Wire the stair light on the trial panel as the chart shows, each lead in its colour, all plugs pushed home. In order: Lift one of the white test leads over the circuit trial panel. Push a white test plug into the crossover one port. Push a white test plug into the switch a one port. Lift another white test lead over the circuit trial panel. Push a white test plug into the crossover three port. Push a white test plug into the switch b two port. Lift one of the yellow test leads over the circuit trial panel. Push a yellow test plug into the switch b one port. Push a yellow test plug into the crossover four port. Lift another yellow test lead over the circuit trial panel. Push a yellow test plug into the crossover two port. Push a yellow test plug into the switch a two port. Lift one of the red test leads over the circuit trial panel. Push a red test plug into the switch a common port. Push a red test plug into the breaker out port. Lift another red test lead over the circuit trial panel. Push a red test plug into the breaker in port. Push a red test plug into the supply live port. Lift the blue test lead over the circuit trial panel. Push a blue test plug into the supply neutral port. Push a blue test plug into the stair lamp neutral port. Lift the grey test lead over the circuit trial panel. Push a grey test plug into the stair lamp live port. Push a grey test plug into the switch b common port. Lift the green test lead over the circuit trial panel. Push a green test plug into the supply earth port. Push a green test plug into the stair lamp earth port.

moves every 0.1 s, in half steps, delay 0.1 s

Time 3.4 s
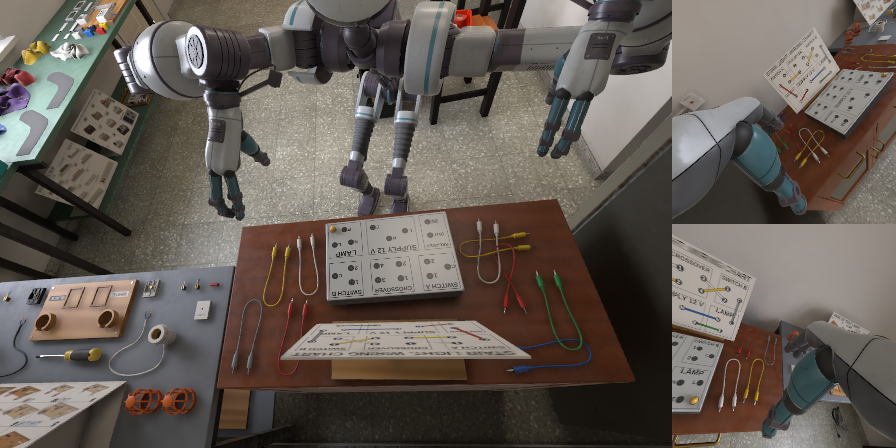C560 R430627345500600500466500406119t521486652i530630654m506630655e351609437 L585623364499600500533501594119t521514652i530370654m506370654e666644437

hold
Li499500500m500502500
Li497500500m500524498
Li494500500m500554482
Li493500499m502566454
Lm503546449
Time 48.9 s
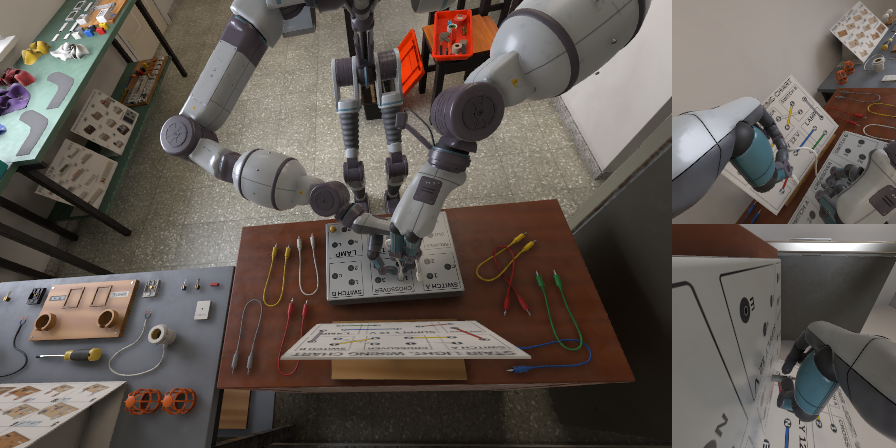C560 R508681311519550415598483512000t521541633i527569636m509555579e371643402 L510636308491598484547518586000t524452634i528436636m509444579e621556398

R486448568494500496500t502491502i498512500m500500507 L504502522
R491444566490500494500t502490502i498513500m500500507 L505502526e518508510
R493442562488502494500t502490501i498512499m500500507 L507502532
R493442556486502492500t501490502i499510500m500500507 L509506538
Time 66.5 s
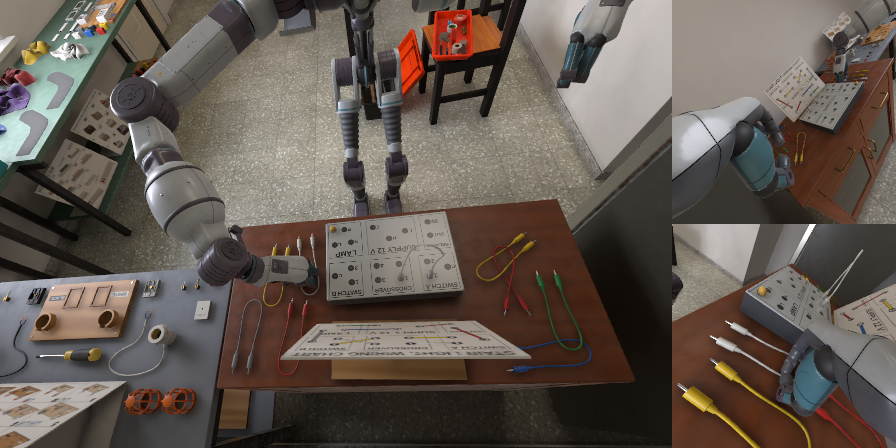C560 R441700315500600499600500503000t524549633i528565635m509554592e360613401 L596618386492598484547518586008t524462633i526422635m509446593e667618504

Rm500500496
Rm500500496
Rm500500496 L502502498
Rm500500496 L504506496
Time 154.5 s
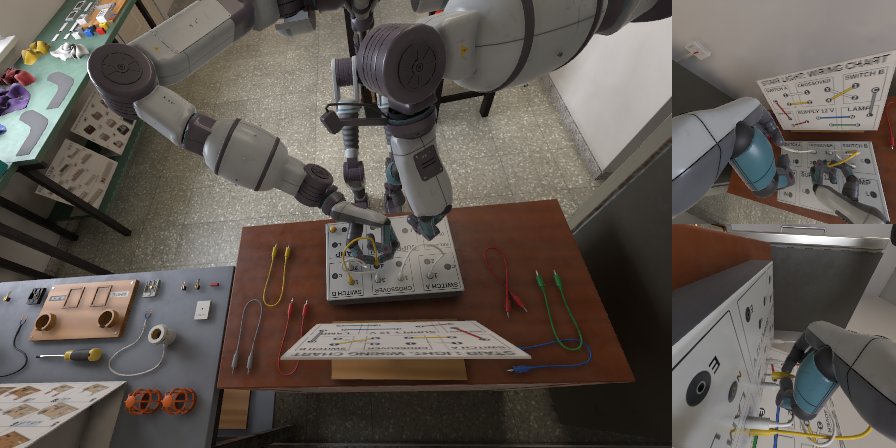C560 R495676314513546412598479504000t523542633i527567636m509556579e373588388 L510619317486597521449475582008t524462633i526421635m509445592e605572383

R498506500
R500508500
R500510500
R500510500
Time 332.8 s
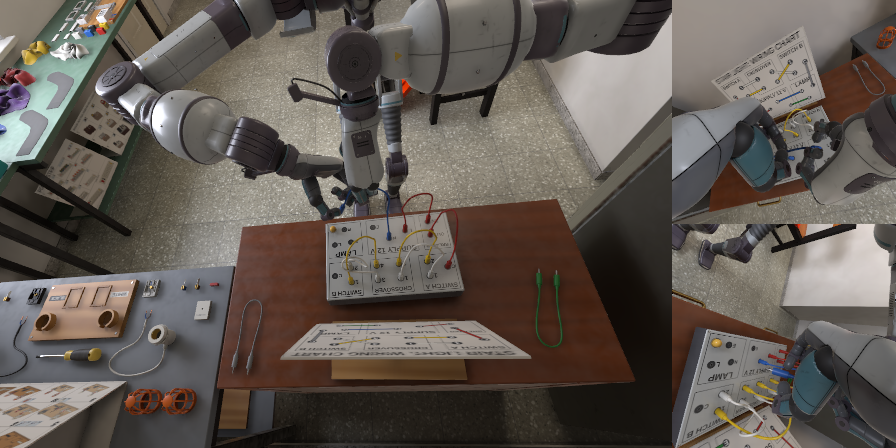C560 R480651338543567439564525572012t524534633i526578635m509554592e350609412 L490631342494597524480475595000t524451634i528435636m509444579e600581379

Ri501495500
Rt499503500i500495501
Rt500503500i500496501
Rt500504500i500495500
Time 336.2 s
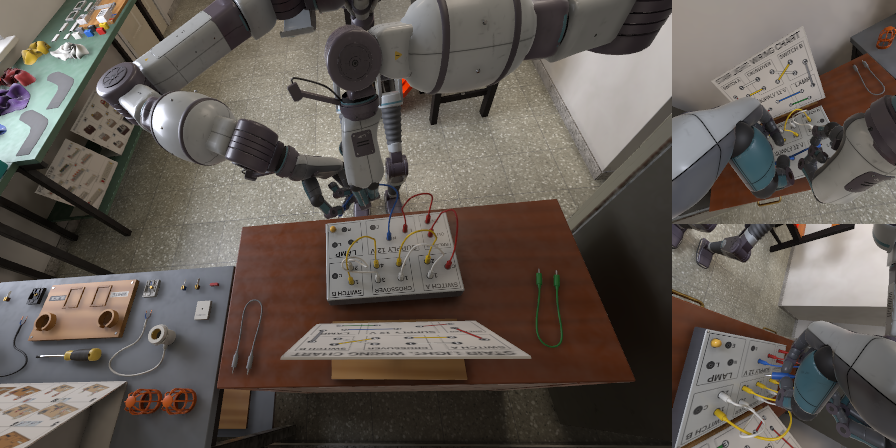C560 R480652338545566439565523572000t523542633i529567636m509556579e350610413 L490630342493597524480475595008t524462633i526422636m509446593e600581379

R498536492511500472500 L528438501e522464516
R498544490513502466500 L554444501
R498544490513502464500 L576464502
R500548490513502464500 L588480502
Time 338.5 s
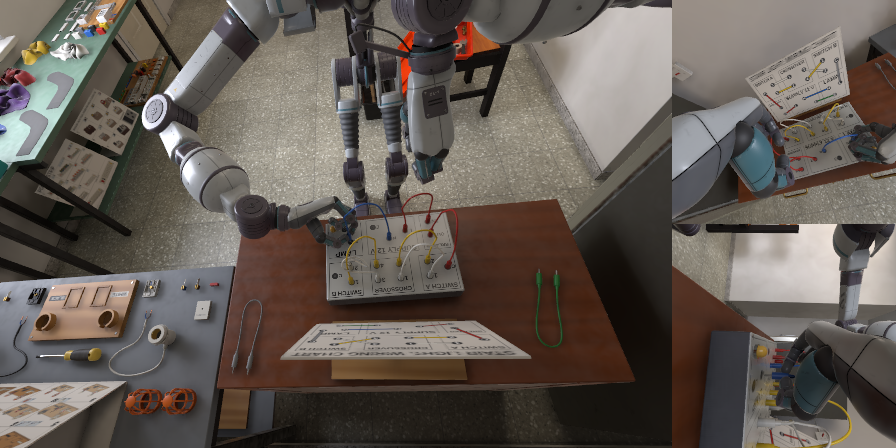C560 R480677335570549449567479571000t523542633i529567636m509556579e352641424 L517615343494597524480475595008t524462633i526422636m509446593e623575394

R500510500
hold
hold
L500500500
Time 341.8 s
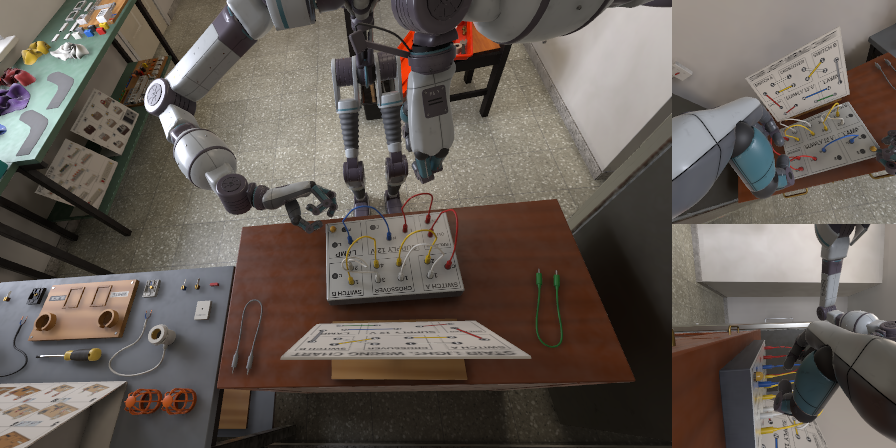C560 R464674345564544437577463552009t524537633i527578635m509555588e341646449 L517615343493597524480475595008t524462633i526422636m509446593e623576394

R484506510510534480500t500501500e510558580
R484506510510534480500m500500502e518562580
R484504508508534480500e526564581
R484506508510534480500e528562577
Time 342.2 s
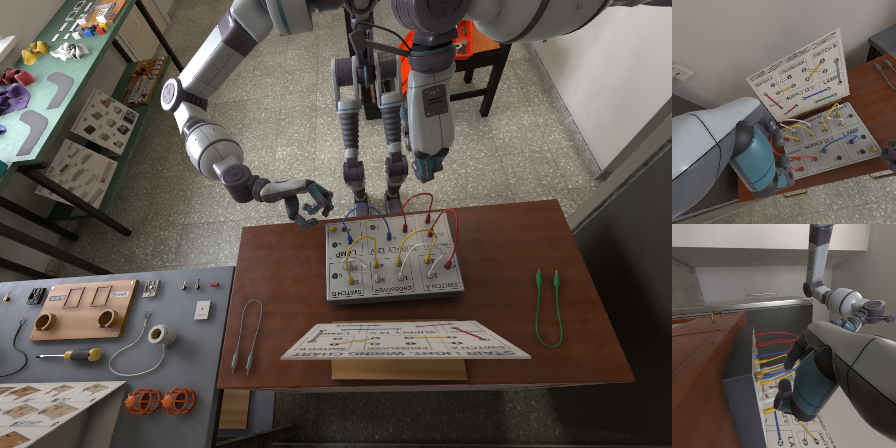C560 R459674347553542427581449529008t524538633i527578635m508554593e343656465 L517615343493597524480475595008t524462633i526422636m509446593e623575394

R484504504510534480500e526550569
R484504502510534482500e529548563
R484504500508534482500e531544557
R484506498508534482500
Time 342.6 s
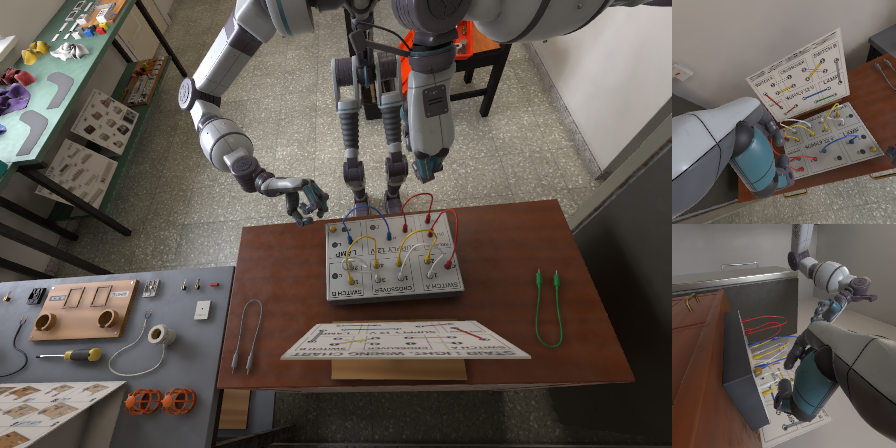C560 R455675347540542419577437506008t524538633i527578635m508554593e348666479 L517615343493597524480475595008t524462633i526422636m509446593e623575394

R484502496508534482500
R486504496510534480500
R486504494510534480500
R486502492510534482500
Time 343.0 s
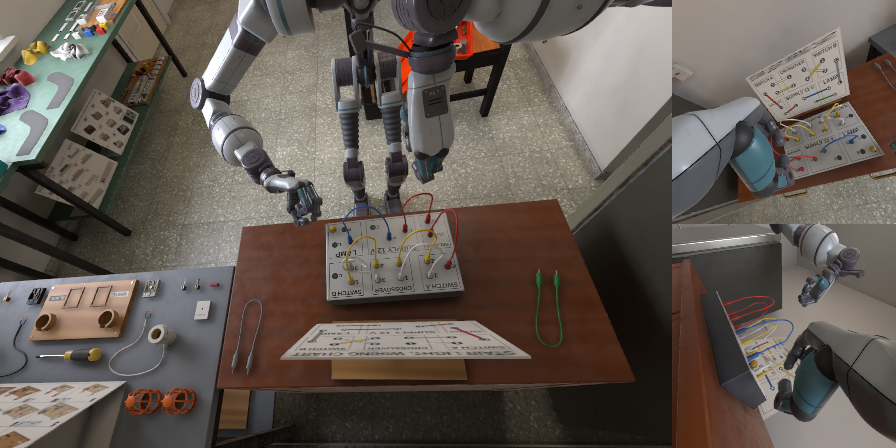C560 R451676346526544414567427483008t524538633i527578635m508554593e352672487 L517615343493597524480475595008t524462633i526422636m509446593e623575394

R486502490510534482500
R486502488510534482500
R488504488510534482500e534538505
R486502486510534482500e540542501
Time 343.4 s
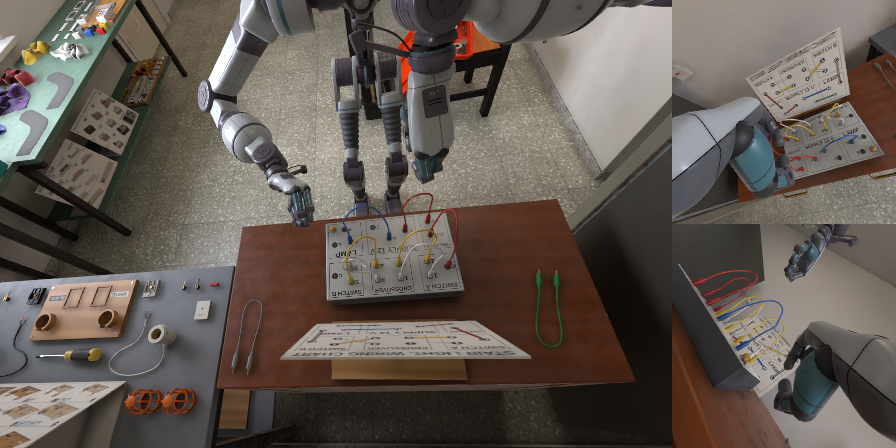C560 R447676343512548413551422463008t524538633i527578635m508554593e357677490 L517615343494597524480475595008t524462633i526422636m509446593e623575394

R488502486510534482500e546546497
R488500484510534482500e550546491
R488502484510534482500e554550487
R486500482510534482500e560550483
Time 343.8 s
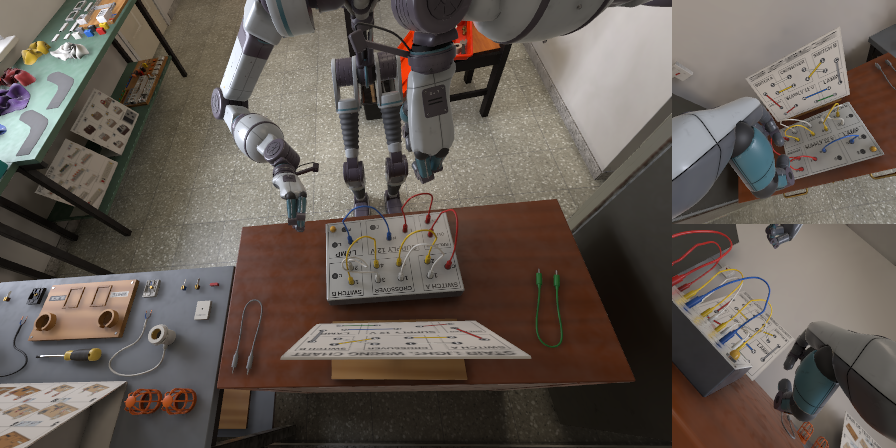C560 R444677341498555416529420447008t524538633i527578635m508554593e365685490 L517615343494597524480475595008t524462633i526422636m509446593e623575394

R488500482510534482500e566552479
R488498480510534482500e573552474
R488502480510534482500e579552470
R486500478510532482500e583550466
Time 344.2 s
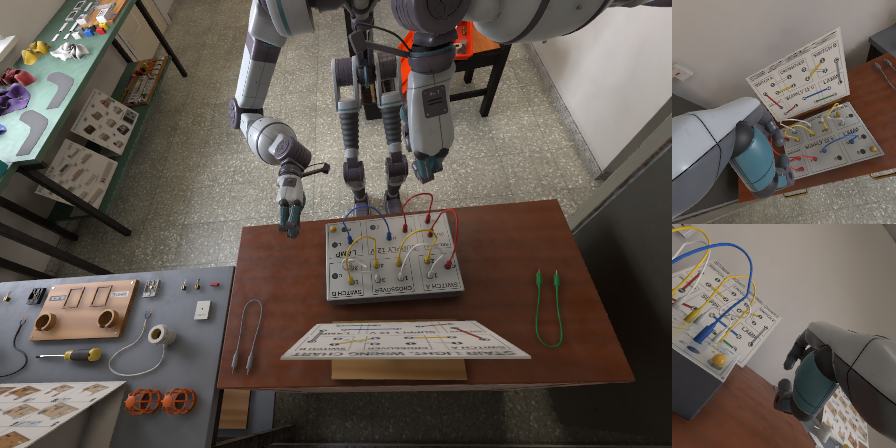C560 R440678337486562423505422437008t524538633i527578635m508554593e378695486 L517615343494597524480475595008t524462633i526422636m509446593e623575394

R487500476512532482500
R487500476512534484500
R489498474510534484500
R489500474510534482500
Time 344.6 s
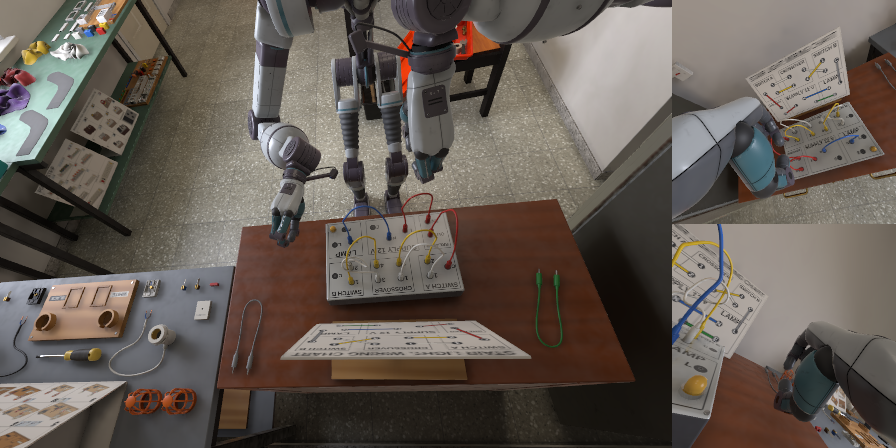C560 R436678333478570432480429433008t524538633i527578635m508554593e394704479 L517615343494597524480475595008t524462633i526422636m509446593e623575394

R485500472510534482500
R485500470512534482500
R485500468512534482500e592514432
R485498468510534484500e590508430
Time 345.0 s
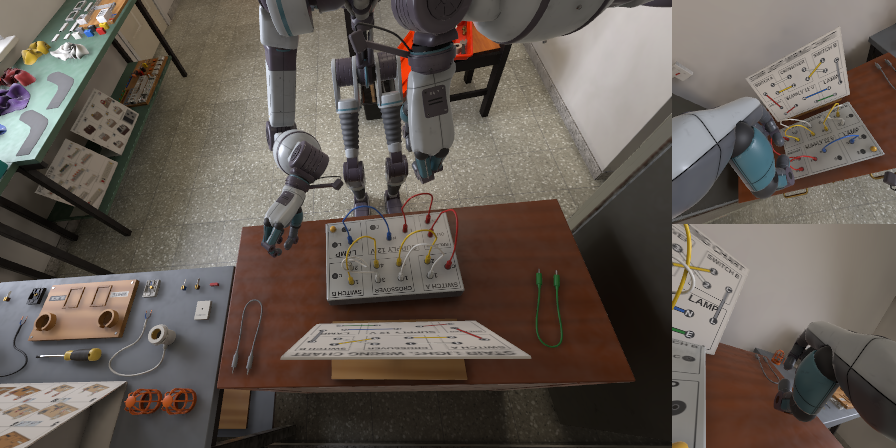C560 R432679328474579444455439435008t524538633i527578635m508554593e411710468 L517615343494597524480475595008t524462633i526422636m509446593e623575394

R485498466510534484500e556496421
R483500464512534482500e528484411
R481498462512532482500e510474406
R481500462512532482500e508470408
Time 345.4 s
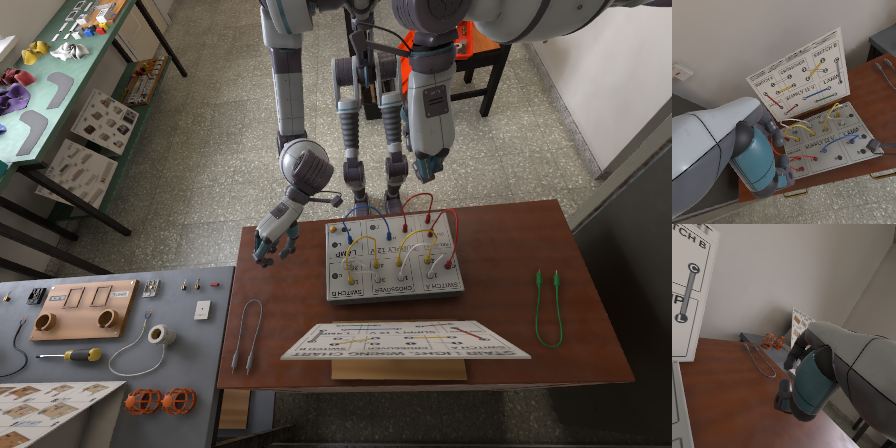C560 R429680322473586457433451444008t524538633i527578635m508554593e423709452 L517615343494597524480475595008t524462633i526422636m509446593e623575394

R481500460512534482500e524472413
R481498460512534482500 L500500500
R481498458512532482500
R481500456510532484500e570470426
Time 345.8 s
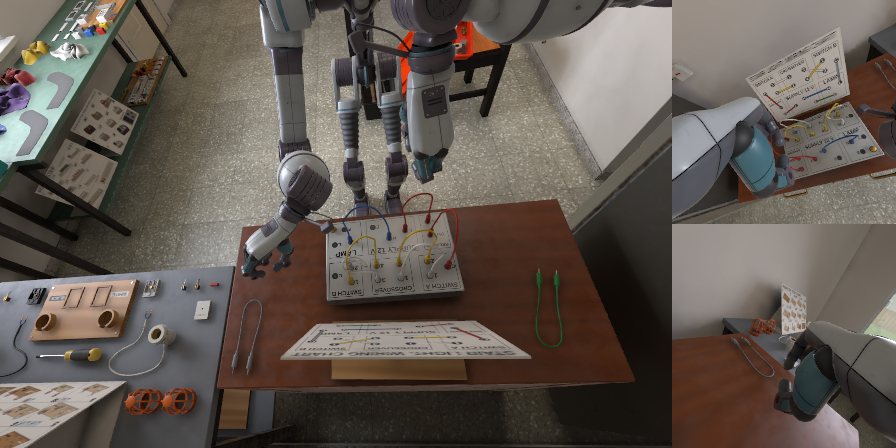C560 R424680314476593471416465459008t524538633i527578635m508554593e428704435 L517615343494597524480475595008t524462633i526422636m509446593e623575394

R481500456510532484500
R481502456512532482500
R479500454512534482500
R479502454510534482500
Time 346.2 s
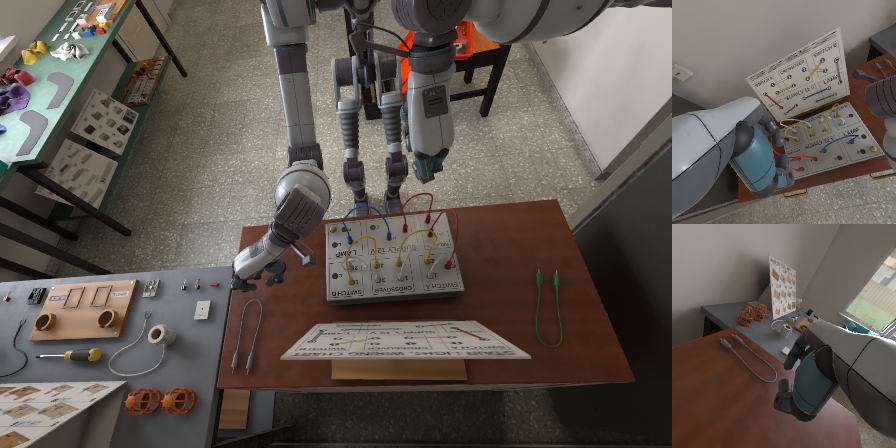C560 R420681306483597484405480478008t524538633i527578635m508554593e441696419 L517615343494597524480475595008t524462633i526422636m509446593e623575394

R479502454510532484500
R479506454510532482500
R479514454510532482500
R481536458508528484500
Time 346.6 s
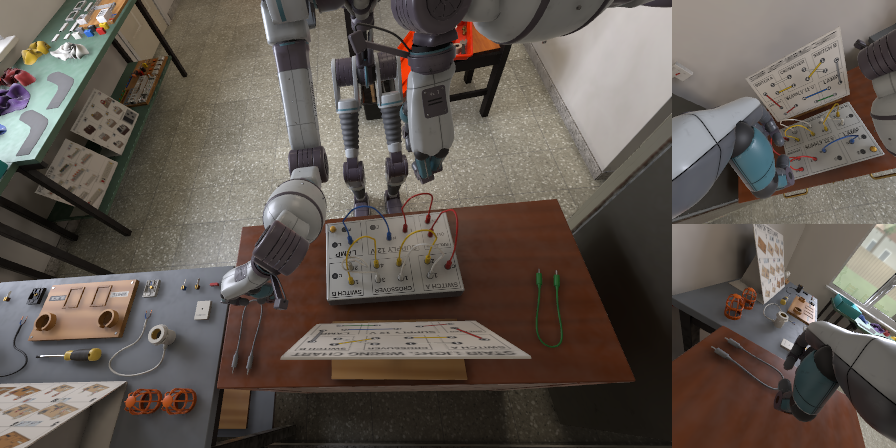C560 R417682296493600494400493500008t524538633i527578635m508554593e447684403 L517615343494597524480475595008t524462633i526422636m509446593e623575394

R485558466508522488500
R490564480504514494500
R496552494e496506506
R500532502
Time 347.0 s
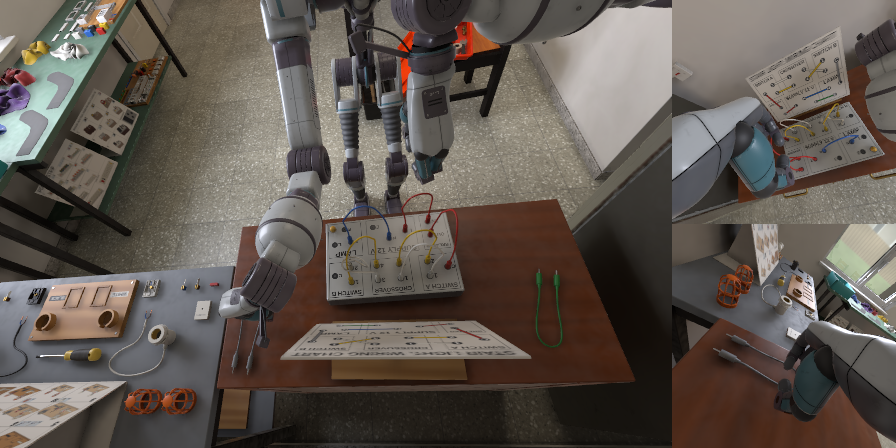C560 R414693290501600500401501515008t524538633i527578635m508554593e450676395 L517615343494597524480475595008t524462633i526422636m509446593e623575394

hold
hold
hold
R500502498500498500500
R498506498500494500500
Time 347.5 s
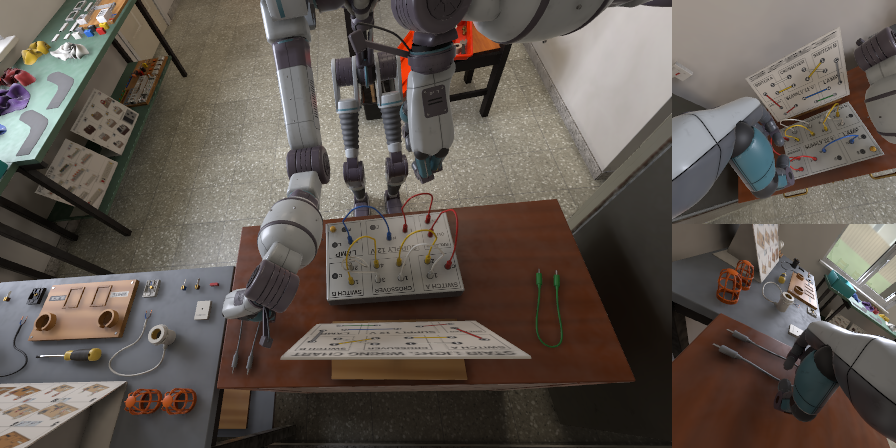C560 R414695291500600499401500514008t524538633i527578635m508554593e449677396 L517615343494597524480475595008t524462633i526422636m509446593e623575394

R498508498500492500500
R496510498502490500500
R498510498502490500500
R498514500500494500500
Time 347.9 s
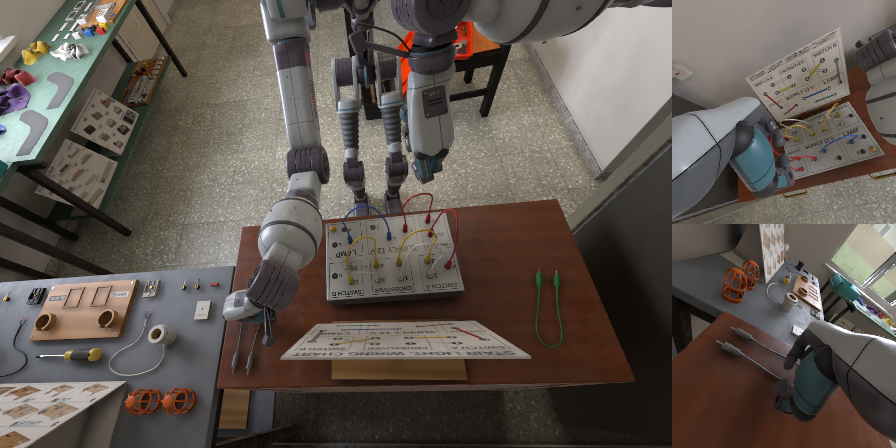C560 R414697290500600500400500509008t524538633i527578635m508554593e448678397 L517615343494597524480475595008t524462633i526422636m509446593e623575394

R500514500
R500512500
R500512500
R500512500
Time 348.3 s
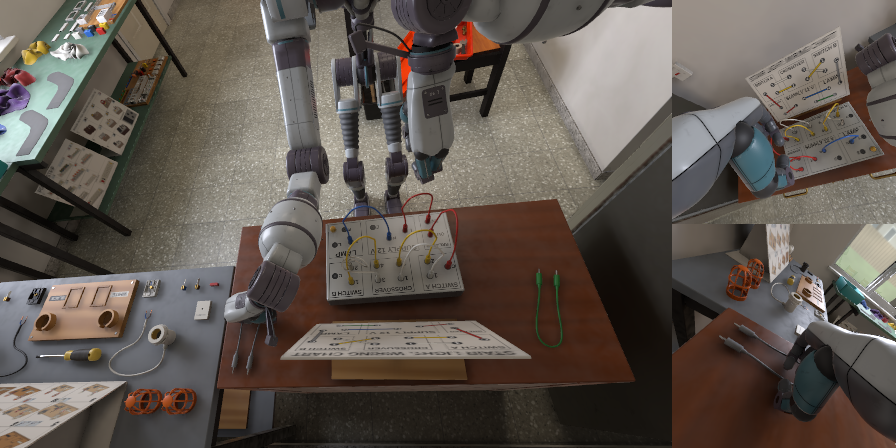C560 R414699290500600500400500506008t524538633i527578635m508554593e448679398 L517615343494597524480475595008t524462633i526422636m509446593e623575394

R500500500
hold
Ri499500501
hold
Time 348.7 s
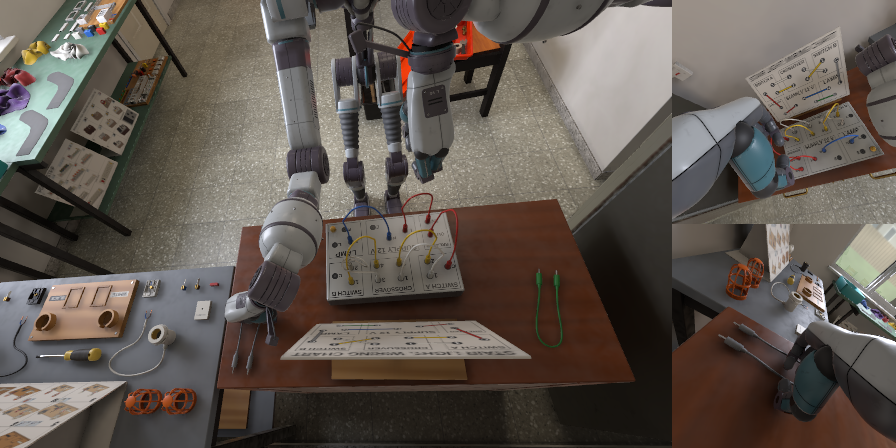C560 R414700290500600500400500506008t524538633i527578635m508554593e448680399 L517615343494597524480475595008t524462633i526422636m509446593e623575394

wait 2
Rt500501500i500499500
Rt500504500i500496500
Rt500505500i500495500
Ri500495500
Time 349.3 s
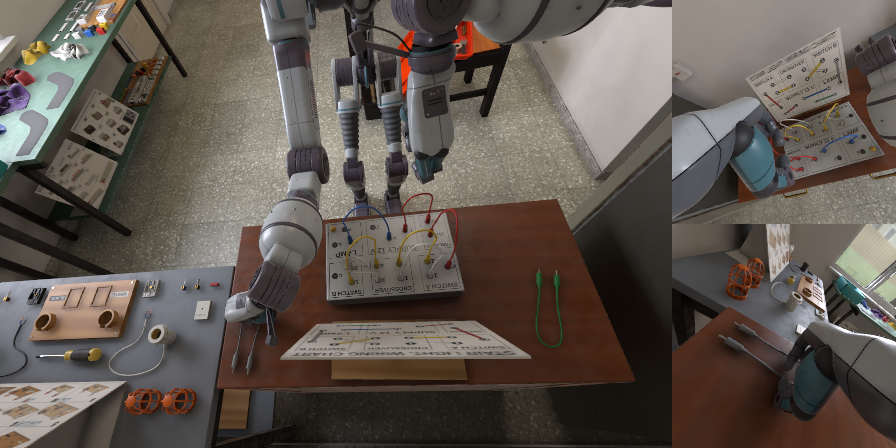C560 R414700290500600500400500506004t524540633i526576635m508554593e448680399 L517615343494597524480475595008t524462633i526422636m509446593e623575394

Rt500503500i500495500
Rt500503500i500495500
Rt500503500i500495500
Rt500504500i500495500
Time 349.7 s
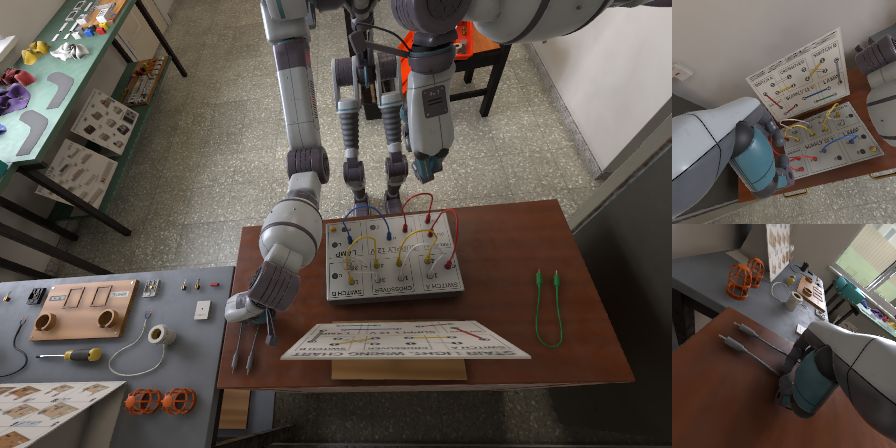C560 R414700290500600500400500506000t524545633i527570635m508554593e448680399 L517615343494597524480475595008t524462633i526422636m509446593e623575394

Rt500504500i500495500
Rt500504500i500495500
Rt501504500i501496499
Rt501505500i501496499
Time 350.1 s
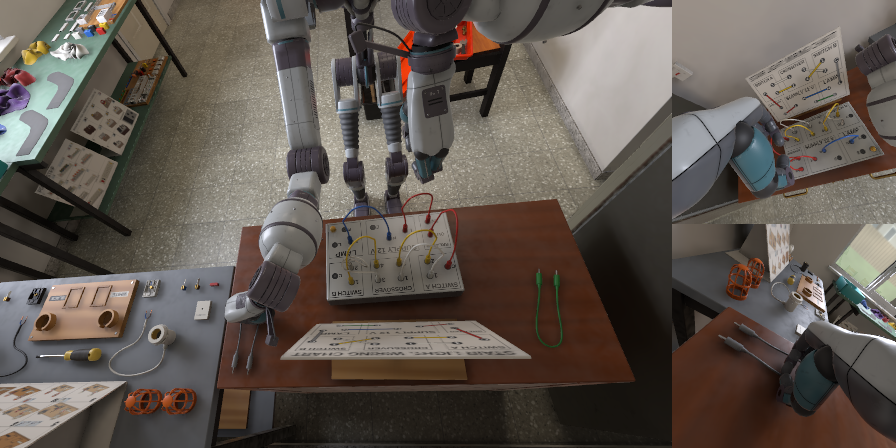C560 R414700290500600500400500506000t524548634i528565636m508554593e448679399 L517615343494597524480475595008t524462633i526422636m509446593e623575394

R500504500t501502498i501497498
Rt501509495i501491495m500500497
Rt502515491i502486490m500499496
Rt503518490i504484489m500500496
